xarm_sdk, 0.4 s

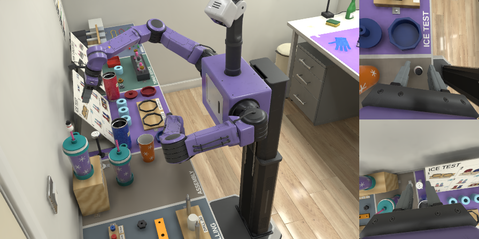R 647 -246 1146, 43 0 -90, 0 -100 0, 34. L 278 -148 848, -9 -42 -90, -98 20 0, 46. Base. Camera 547 1139 2019, -18 -77 -62, -96 27 -6
right.set_servo_cartesian([646.9, -246.0, 1146.0, 179.9, -25.2, -0.2])
right.set_gripper_position(303)
left.set_servo_cartesian([277.6, -148.3, 848.0, 179.9, -25.5, -101.8])
left.set_gripper_position(414)
base.move(0.0, 0.0, 0.0)

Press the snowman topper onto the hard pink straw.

right.set_servo_cartesian([646.7, -245.7, 1146.0, 179.9, -25.2, -0.2])
left.set_servo_cartesian([277.2, -147.8, 821.0, 179.9, -25.6, -101.7])
